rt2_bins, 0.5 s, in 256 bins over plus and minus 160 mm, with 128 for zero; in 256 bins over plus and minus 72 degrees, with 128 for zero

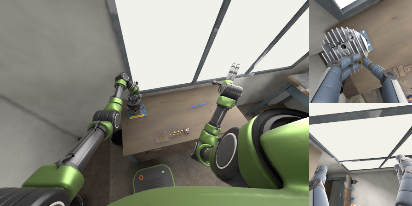R 548 -615 535, 77 -64 0, 0 0 100, 126, tips 0 -87 139, 12 86 140, -12 85 140. L 705 12 273, 13 -2 -99, -50 -86 -5, 2, tips 0 12 145, 12 -7 147, -12 -6 146. Base. Camera 106 -17 1029, 56 -12 -82, -22 -98 0

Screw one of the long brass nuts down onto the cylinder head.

0 128 128 128 128 128 128 1 128 128 128 128 128 128 128 128 128 127 130 128 151 121 25 255 128 125 126 128 132 126 128 131 127 128 128 128
